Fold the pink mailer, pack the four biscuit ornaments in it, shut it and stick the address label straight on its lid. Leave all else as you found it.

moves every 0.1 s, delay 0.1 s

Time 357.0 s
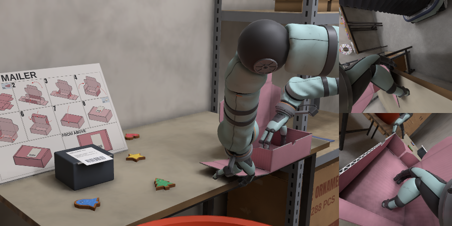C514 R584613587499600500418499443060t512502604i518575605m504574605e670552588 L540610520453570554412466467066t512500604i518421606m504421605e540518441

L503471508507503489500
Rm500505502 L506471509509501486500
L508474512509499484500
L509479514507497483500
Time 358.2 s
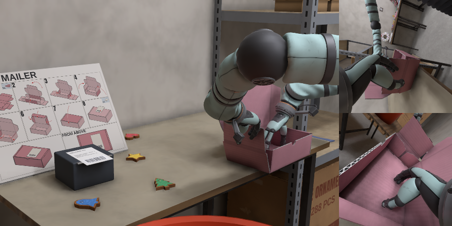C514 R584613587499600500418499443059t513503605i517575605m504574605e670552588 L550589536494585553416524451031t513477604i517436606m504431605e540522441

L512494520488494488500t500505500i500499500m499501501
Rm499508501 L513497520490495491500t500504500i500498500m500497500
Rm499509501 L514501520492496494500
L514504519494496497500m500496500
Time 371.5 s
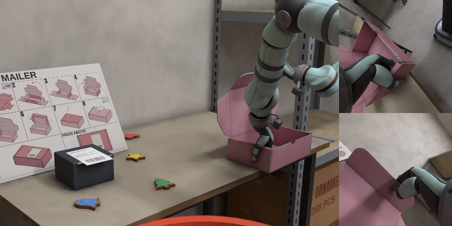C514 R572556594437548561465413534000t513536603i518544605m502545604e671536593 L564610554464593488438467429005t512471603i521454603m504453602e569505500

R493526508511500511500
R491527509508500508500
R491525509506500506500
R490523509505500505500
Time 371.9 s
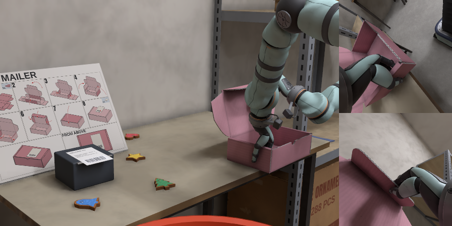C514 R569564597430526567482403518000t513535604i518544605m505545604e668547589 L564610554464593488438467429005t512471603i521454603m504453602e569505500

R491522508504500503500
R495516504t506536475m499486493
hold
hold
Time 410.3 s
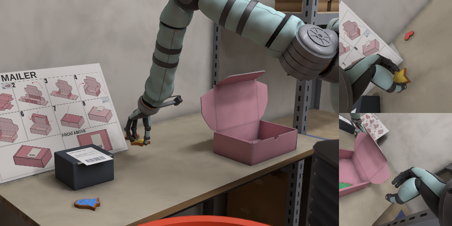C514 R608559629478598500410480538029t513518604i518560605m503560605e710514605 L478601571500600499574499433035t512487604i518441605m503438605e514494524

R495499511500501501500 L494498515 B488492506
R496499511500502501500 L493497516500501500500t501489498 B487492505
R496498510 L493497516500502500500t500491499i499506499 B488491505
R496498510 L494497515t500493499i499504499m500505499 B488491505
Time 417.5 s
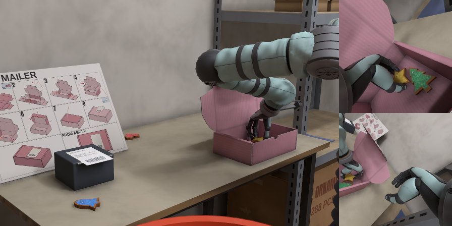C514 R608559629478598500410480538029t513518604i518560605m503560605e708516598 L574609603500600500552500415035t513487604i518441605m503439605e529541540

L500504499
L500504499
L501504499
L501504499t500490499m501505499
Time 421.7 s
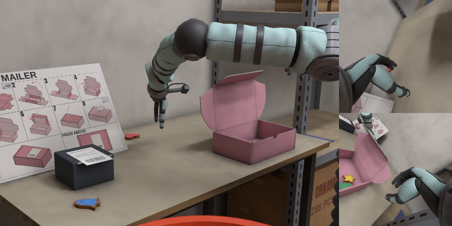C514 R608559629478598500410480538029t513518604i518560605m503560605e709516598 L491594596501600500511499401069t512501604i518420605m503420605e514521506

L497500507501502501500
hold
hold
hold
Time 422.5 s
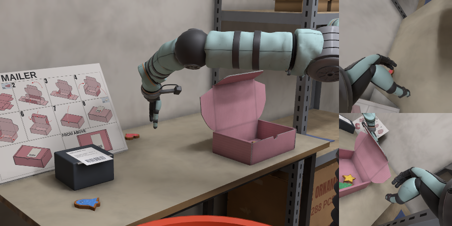C514 R607559629478598500410480538029t513518604i518560605m503560605e709517598 L489595600500600500508500400069t512502604i518420605m503419605e515526512

hold
hold
hold
hold
R502498497 L502498497 B502501499
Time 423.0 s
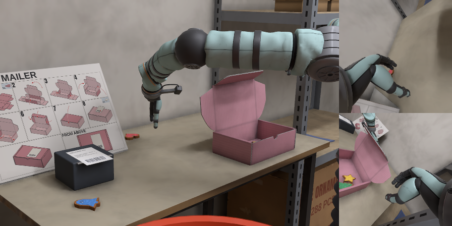C514 R608559629478598500410480538029t513518604i518560605m503560605e709517598 L489595600500600500508500400069t512502604i518420605m503419605e515526512

R504498494 L504498494 B504503498
R504499494 L504499492500499500500 B506504498
R504499493500499500500 L505499490 B507505497
R505499491 L506499488 B509506497
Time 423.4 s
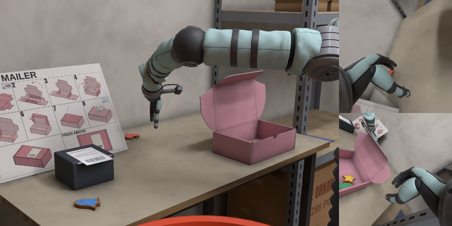C514 R608559628478598500410480538029t513518604i518560605m503560605e709516599 L489595600500600500509500400069t512502604i518420605m503419605e513525512

R506499489500499500500 L507498486500499500500 B510507496
R507499489 L507498485 B511507495
R508499488500499500500 L509498484 B512508495
R508498487 L509498483500499499500 B513508495
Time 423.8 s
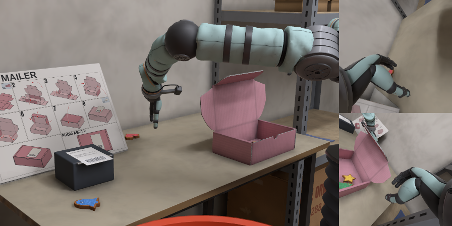C514 R608559628478598501410480538029t513518604i518560605m503560605e710515601 L489595600500600501508501400069t512502604i518420605m503419605e509522512

R507498487499499500500 L508498483 B513508495
R507499487 L508498484499499500500 B512508495
R507499488500499500500 L508498484499499500500 B512508495
R507498488 L508497484500499500500 B512508496
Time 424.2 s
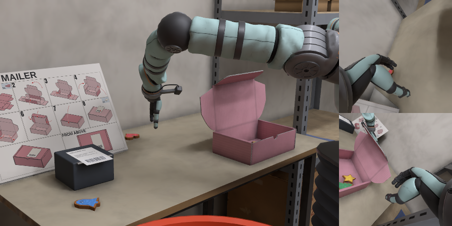C514 R608559629478598500410480539029t513518604i518560605m503560605e711514604 L489595600500600500508500400069t512502604i518420605m503419605e504517513

R506498489500499500500 L507498486 B510507496
R505499491 L506498489 B509506496
R505499491500499500500 L507498490500499500500 B508505497
R505499493 L505498492 B506504498
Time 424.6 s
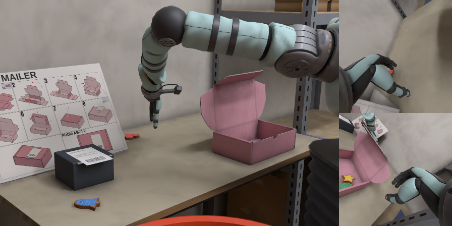C514 R607559629478598501410480539029t513518604i518560605m503560605e711514607 L489595600500600500508500400069t512502604i518420605m503419605e501514514

L504498494 B503502499
R502498497 B502501499
hold
hold
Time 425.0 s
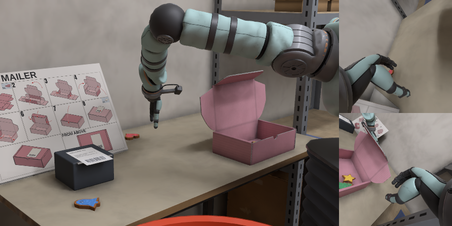C514 R608559629478598501410480539029t513518604i518560605m503560605e711513608 L489595600500600500508500400069t512502604i518420605m503419605e500512515

hold
L499499501
L488501511500498500500
L477503521500495500500i500501500
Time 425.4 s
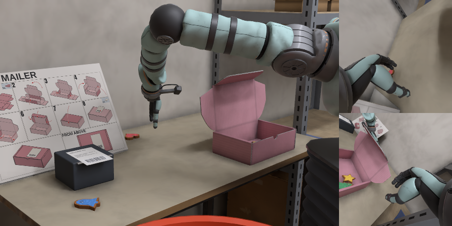C514 R608559629478598500410480539029t513518604i518560605m503560605e711514608 L488596601500600500509500400069t512502604i518420605m503419605e500513516

L477503521500490500500t500499500m500501500
L482502516500486500500t500498500i500501500m500502500
L484500514501484501500t500495501i500503501
L485500513501482501500t500498500i500502500m500502500
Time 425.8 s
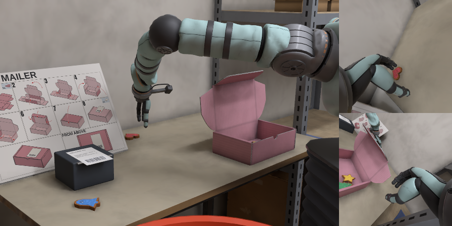C514 R607559629478598500410480539029t513518604i518560605m503560605e711514608 L478598610501600500525499403067t512500605i518421605m503421605e499519523

L485501513500482501500t500497500i500503500m500501500
L485501514500483501500t500494500i500504500m500502500
L485501514501483501500t500501500i500501500m500501500
L485501513501482501500t500496500i500503500m500503500
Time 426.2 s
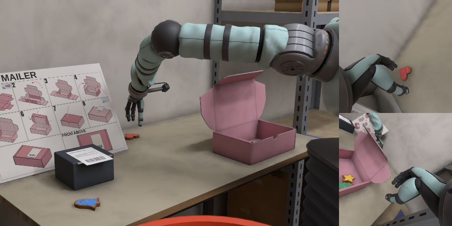C514 R608559629478598500410480539029t513518604i518560605m503560605e711513608 L471599616501600500550499413059t513495605i518425605m503422605e500523530

L485500513500482501500t500502500i500499500m500501500
L486500513500484501500m500501500
L493499507500490501500
L499498502
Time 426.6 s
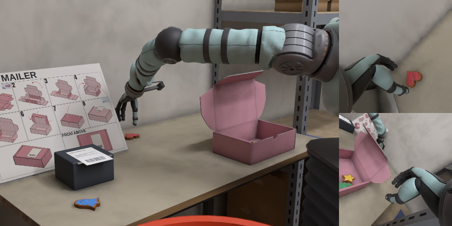C514 R608559629478598500410480539029t513518604i518560605m503560605e711513608 L465600622501600500569499428059t512496605i518425606m503424605e502527539

hold
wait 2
L501498499
L500498499
hold
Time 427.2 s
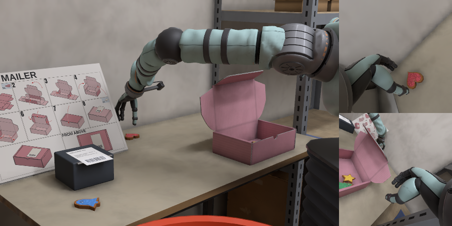C514 R608559629478598500410480539029t513518604i518560605m503560605e711513608 L464600622500600500570500429060t512497605i518425606m503424605e502528540

hold
L501497498
hold
L501498499
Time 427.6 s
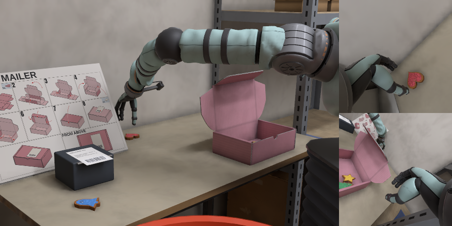C514 R608559629478598500410480539029t513518604i518560605m503560605e711513608 L464600622500600500570500429060t512497605i518425606m503424605e502528540

L503504501t500503500i500497500m500498500
L505515504
L506522506
L505521505
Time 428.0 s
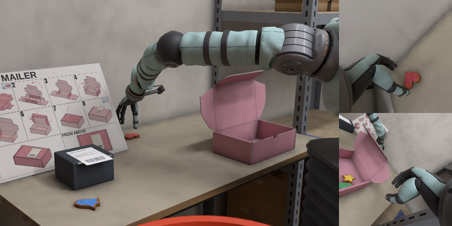C514 R608559629478598500410480539029t513518604i518560605m503560605e711513608 L465605623500600500570500429065t512499605i518422606m503422605e503530541

L504518502m500501500e506510511
L502516500t501496500i500503500m500502500e506509509
L502510499t501500500i500501500m500501500
L501503498t500499500m500501500
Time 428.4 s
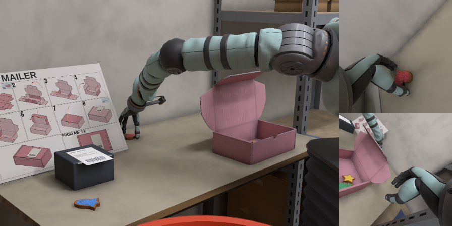C514 R608559629478598500410480539029t513518604i518560605m503560605e711513608 L466614624500600500570500429062t513498605i518423606m503423605e505535545

Lt500495500i500504500m500502500
L502500499t500490500i499507500m500504500
Lt500490500m500505500
Lt500490500i500505500m500506500
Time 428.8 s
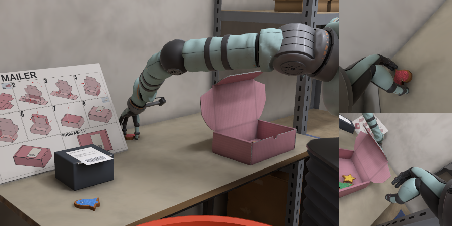C514 R608559629478598500410480539029t513518604i518560605m503560605e711513608 L466614624500600500570500429056t513495605i518428606m504425605e505536546

Lt501490500i500505500m500506500
Lt501490500i500506500m500506500
Lt501491499i500507500m500505500
Lt500490498i500507499m500505499
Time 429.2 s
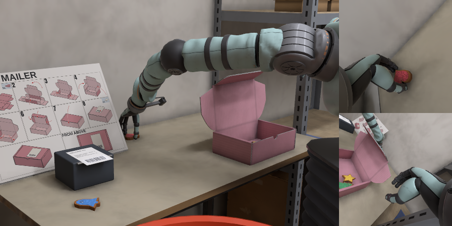C514 R608559629478598500410480539029t513518604i518560605m503560605e711513608 L466614624500600500570500429044t513489605i517432606m504432605e505536546

Lt500490499i500508499m500506500
L503489497t500492499i500509499m500506500
L505468495i500509499m500506500
L511456488t501491498i500507499m500506499
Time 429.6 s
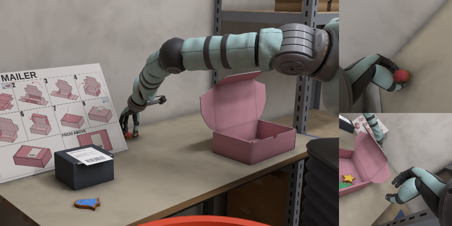C514 R607560629478598500410480539029t513518604i518560605m503560605e711513608 L466611624500600500570500429034t513483604i518437605m503436605e505534545

L522461477t501490498i500507499
L530469469
L533475465
L534479464
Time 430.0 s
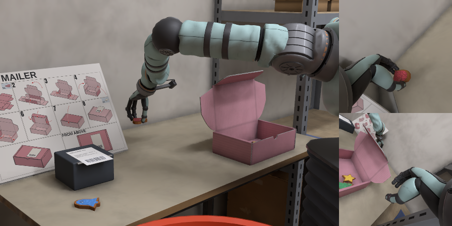C514 R608559629478598500410480539029t513518604i518560605m503560605e711513608 L476596614499600501570501429032t513483604i518438605m503438605e500521532

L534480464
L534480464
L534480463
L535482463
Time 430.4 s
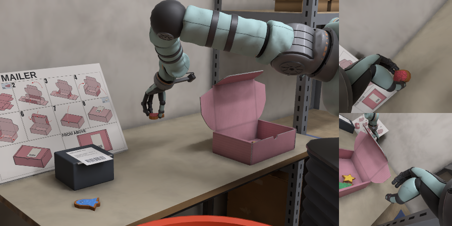C514 R608559629478598500410480539029t513518604i518560605m503560605e711513608 L490587598499600501570501429032t513483604i518438605m503438605e500510517

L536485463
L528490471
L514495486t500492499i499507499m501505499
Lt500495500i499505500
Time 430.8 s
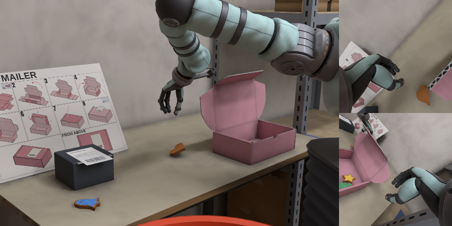C514 R608559629478598500410480539029t513518604i518560605m503560605e711513608 L502583586499600501570501429021t514476603i518443604m503441604e503502505

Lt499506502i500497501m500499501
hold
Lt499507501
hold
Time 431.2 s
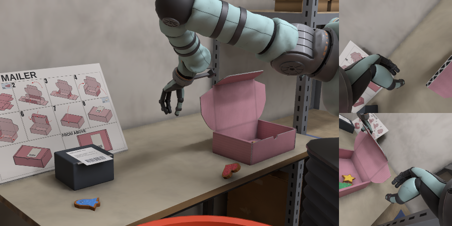C514 R608559629478598500410480539029t513518604i518560605m503560605e711514608 L503583585500600500570500429024t513478604i518442605m504442605e503502505

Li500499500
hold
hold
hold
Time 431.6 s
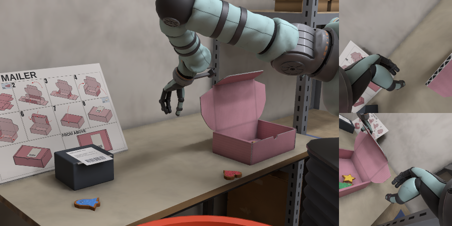C514 R608559629478598500410480539029t513518604i518560605m503560605e711513608 L503583585500600500570500429026t513480604i518441605m504441605e504502505

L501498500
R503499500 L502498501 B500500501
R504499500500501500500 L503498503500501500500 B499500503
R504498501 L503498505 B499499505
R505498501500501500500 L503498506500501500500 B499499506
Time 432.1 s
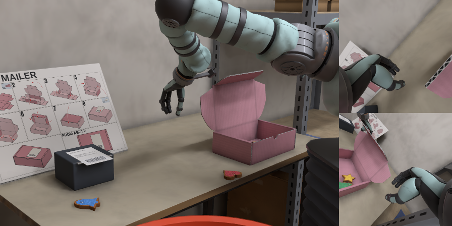C514 R608560629478598500410480539029t513518604i518560605m503560605e711514608 L503583585500600500570500428026t513480604i518441605m504441605e503502505

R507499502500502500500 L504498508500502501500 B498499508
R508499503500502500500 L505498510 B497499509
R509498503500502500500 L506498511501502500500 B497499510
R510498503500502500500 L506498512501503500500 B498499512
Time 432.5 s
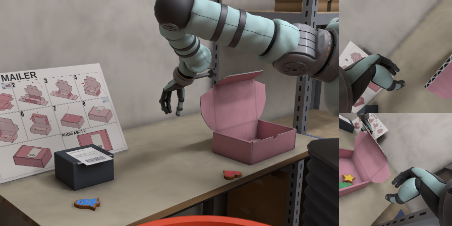C514 R608560629479598500410480539029t513518604i518560605m503560605e711513608 L503583585499600499570500429026t513480604i518441605m504441605e503504504

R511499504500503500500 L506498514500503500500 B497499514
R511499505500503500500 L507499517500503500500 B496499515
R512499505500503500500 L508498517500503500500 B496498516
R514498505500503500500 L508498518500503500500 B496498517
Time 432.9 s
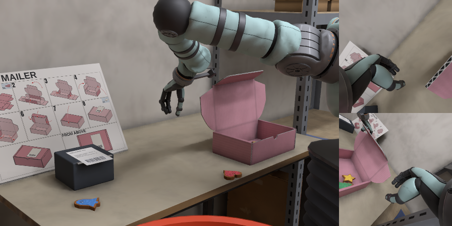C514 R608559629479598500410480539029t513518604i518560605m503560605e711513609 L503583585500600500570500428026t513480604i518441605m504441605e502507502

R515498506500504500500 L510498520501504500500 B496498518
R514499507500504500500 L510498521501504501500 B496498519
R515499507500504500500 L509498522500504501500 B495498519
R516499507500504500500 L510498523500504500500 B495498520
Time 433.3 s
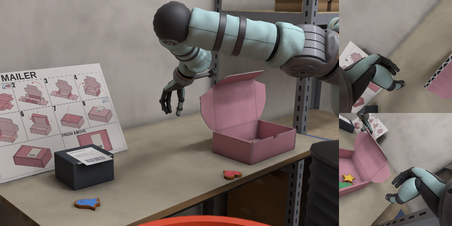C514 R608559629478598500410480539029t513518604i518560605m503560605e711513610 L503583586500600500570500428026t513480604i518441605m504441605e502511501

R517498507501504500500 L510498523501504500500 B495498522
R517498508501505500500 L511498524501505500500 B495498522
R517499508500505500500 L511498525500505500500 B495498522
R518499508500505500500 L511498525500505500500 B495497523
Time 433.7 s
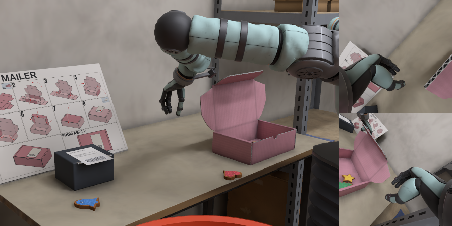C514 R608559629478598501410480539029t513518604i518560605m503560605e712512611 L503583586500600500570500428026t513480604i518441605m504441605e503516499

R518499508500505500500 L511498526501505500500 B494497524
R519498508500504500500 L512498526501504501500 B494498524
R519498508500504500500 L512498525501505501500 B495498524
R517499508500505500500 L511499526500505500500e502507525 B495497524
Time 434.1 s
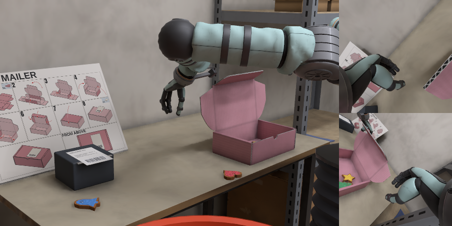C514 R609559629478598501410480539029t513518604i518560605m503560605e712512612 L504582586500600500570500428026t513480604i518441605m504441605e505520497

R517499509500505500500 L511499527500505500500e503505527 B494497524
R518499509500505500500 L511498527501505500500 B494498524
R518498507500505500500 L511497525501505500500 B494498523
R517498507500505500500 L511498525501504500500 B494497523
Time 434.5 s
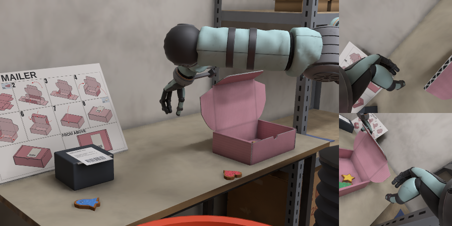C514 R608560629478598501410479539029t513518604i518560605m503560605e712512613 L503583586500600500569500428026t513480604i518441605m504441605e508523496

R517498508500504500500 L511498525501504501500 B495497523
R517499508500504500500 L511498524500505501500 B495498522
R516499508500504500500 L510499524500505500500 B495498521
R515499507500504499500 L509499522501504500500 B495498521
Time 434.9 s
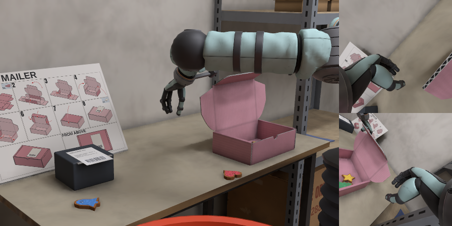C514 R609559629478598501410479539029t513518604i518560605m503560605e712511614 L504583586500600499569500428026t513480604i518441605m504441605e512526495

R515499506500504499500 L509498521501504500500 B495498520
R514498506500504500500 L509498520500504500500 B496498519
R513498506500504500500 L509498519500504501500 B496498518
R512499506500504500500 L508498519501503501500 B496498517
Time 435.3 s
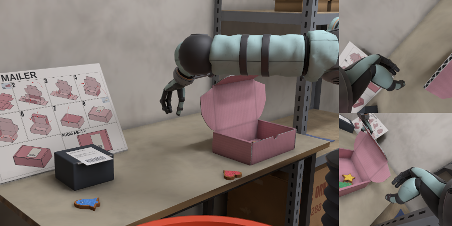C514 R609559629478598501410480539029t513518604i518560605m503560605e712510614 L504582586500600499569500428026t513480604i518441605m504441605e517528495

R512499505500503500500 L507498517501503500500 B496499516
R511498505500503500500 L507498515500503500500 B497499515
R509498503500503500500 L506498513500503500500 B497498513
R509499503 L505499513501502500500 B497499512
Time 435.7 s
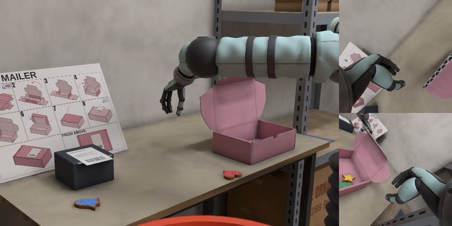C514 R608559629478598500410480539029t513518604i518560605m503560605e712509615 L504582586500600499569500428026t513480604i518441605m504441605e520529494

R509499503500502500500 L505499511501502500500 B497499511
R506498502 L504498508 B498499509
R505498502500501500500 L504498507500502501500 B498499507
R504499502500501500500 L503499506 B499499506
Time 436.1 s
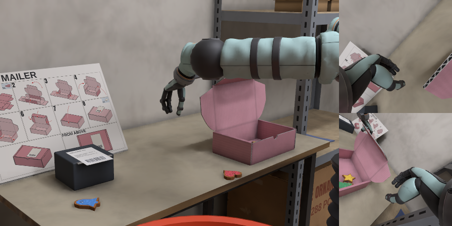C514 R609559629478598500410480539029t513518604i518560605m503560605e712509615 L504582586500600500570500428026t513480604i518441605m504441605e523530494

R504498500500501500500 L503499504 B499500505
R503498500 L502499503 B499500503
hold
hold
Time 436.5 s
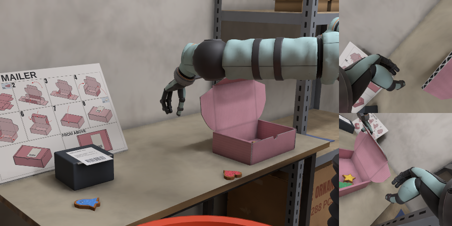C514 R609559629478598500410480539029t513518604i518560605m503560605e712509615 L504583586499600500570500428026t513480604i518441605m504441605e524530494

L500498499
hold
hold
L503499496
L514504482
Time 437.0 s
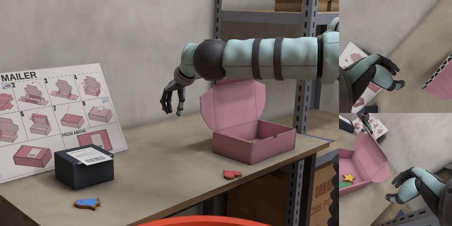C514 R609559629478598500410480539029t513518604i518560605m503560605e712509615 L504583586499600500570500429026t513480604i518441605m504441605e524530494

L525510468500501500500t500502500i500498500m500498500
L527511465500504500500
L524510468500508499500t500503500i500497500m500497500
L520508474499511499500t500504500i500497500m500496500
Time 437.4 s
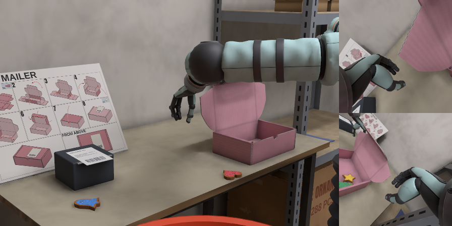C514 R609559629478598500410480539029t513518604i518560605m503560605e712509615 L512586575498600500568501427029t513481604i518440605m503440605e521531484

L517506480499512499500t500503500m500497500
L515506482499513499500t500505500i500496500m500495500
L514505481500513499500t500502500i500498500m500498500
L515505481500513499500t500506500i500494500m500495500
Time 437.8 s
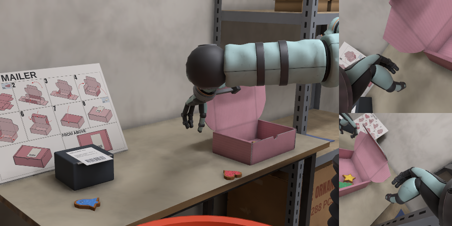C514 R609559629478598500410480539029t513518604i518560605m503560605e712509615 L520590566499600500554501416037t512485604i518436605m503436605e520532473

L515505481500513499500t500502500i500498500m500498500
L515505481500513500500t500506500i500494500m500494500
L515506481499513500500t500502500i500498500m500498500
L514506482499513499500t500507500i500494500m500494500
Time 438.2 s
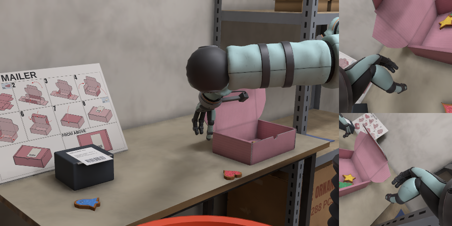C514 R609559629478598500410480539029t513518604i518560605m503560605e712509615 L526593558499600501536501407045t512489604i518432605m503431605e520532464

L514505482500513499500t500502500i500498500m500499500
L515505482500513500500t500507500i500493500m500494500e501494487
L515505481500513500500t501502500i500498500m500498500
L515505481500513499500t501507500i500493500m500493500
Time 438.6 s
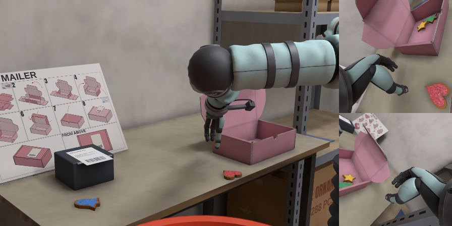C514 R609559629478598500410480539029t513518604i518560605m503560605e712509615 L532595551499600500519500402054t512494604i518427605m503427605e521530458

L515505481500514499500t500503500i500498500m500497500
L517507478499515499500t500505500i500496500m500495500
L517507478499515500500
L511503486500510500500
